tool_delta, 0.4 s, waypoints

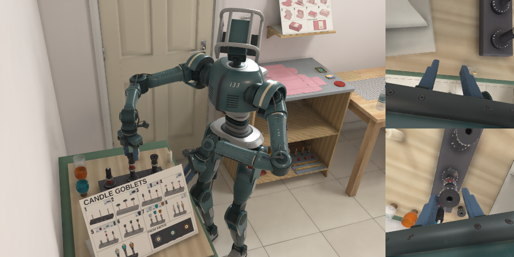R -245 1077 1363, 0 100 1, 79 1 -62, 47. L 1 1140 1292, -49 86 -10, -21 -1 98, 42. Base. Camera 2115, 2 56 83, 100 -3 0

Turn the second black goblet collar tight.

R500499500500500470500 L500500500500500500500 B500500500
